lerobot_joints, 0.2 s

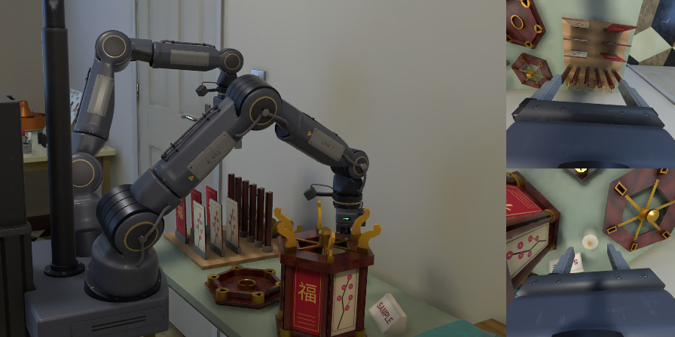R joints -4 44 -8 76 -17 61 42, 569 -239 115, 0 0 -100, 58 81 0, 63. L joints -13 21 -1 78 -19 86 14, 481 206 320, 0 0 -100, 0 100 0, 110. Torso joints 447. Base. Camera -312 -1381 642, 47 85 -22, 88 -48 2
{"right_j1.pos": -4.0, "right_j2.pos": 44.2, "right_j3.pos": -8.0, "right_j4.pos": 75.6, "right_j5.pos": -16.7, "right_j6.pos": 60.8, "right_j7.pos": 42.0, "right_grip.pos": 57, "left_j1.pos": -13.0, "left_j2.pos": 20.8, "left_j3.pos": -0.6, "left_j4.pos": 77.6, "left_j5.pos": -19.4, "left_j6.pos": 86.3, "left_j7.pos": 14.5, "left_grip.pos": 100, "t1.pos": 447.3, "forward.pos": 0.0, "left.pos": 0.0, "turn_left.pos": 0.0}

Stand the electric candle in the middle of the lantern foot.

{"right_j1.pos": -3.1, "right_j2.pos": 46.3, "right_j3.pos": -8.2, "right_j4.pos": 76.5, "right_j5.pos": -16.9, "right_j6.pos": 57.5, "right_j7.pos": 42.0, "right_grip.pos": 57, "left_j1.pos": -13.0, "left_j2.pos": 20.8, "left_j3.pos": -0.6, "left_j4.pos": 77.6, "left_j5.pos": -19.4, "left_j6.pos": 86.3, "left_j7.pos": 14.5, "left_grip.pos": 100, "t1.pos": 447.3, "forward.pos": -0.1, "left.pos": -0.1, "turn_left.pos": 0.0}
